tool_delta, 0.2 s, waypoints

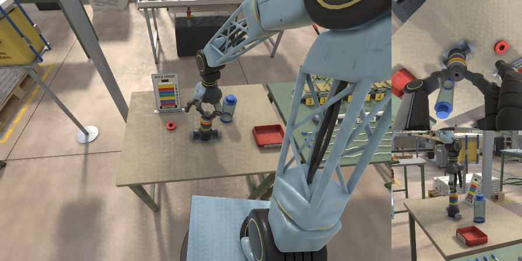R 54 629 546, 1 100 0, -85 1 53, 30, tips 0 -28 176, 30 95 176, 0 26 178, -30 95 177. Camera 827, 0 82 58, 100 0 0

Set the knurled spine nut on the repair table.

R500500500500500455485t500513496i500500500m500480493r500500500
